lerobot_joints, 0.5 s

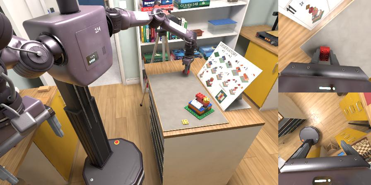R joints 29 137 -17 129 -77 43 115, 283 -416 1248, 0 0 -100, 0 -100 0, 110. L joints 76 64 -123 43 -51 27 -111, 409 656 876, 0 0 -100, -20 -98 0, 31. Torso joints 849. Base. Camera 595 -483 1557, -39 68 -62, 90 44 -8
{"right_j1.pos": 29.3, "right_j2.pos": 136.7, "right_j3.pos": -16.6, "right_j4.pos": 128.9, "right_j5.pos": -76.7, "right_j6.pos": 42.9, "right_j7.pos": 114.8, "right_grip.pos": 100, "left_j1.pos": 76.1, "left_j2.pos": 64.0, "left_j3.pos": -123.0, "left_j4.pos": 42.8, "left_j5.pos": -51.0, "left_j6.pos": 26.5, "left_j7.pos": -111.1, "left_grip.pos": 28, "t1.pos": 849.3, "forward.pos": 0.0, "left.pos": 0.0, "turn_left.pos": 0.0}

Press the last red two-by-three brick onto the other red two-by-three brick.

{"right_j1.pos": 29.3, "right_j2.pos": 136.7, "right_j3.pos": -16.6, "right_j4.pos": 128.9, "right_j5.pos": -76.7, "right_j6.pos": 42.9, "right_j7.pos": 114.8, "right_grip.pos": 100, "left_j1.pos": 86.1, "left_j2.pos": 67.3, "left_j3.pos": -118.2, "left_j4.pos": 65.8, "left_j5.pos": -59.8, "left_j6.pos": 11.2, "left_j7.pos": -105.7, "left_grip.pos": 16, "t1.pos": 849.3, "forward.pos": 0.0, "left.pos": -0.1, "turn_left.pos": 0.0}
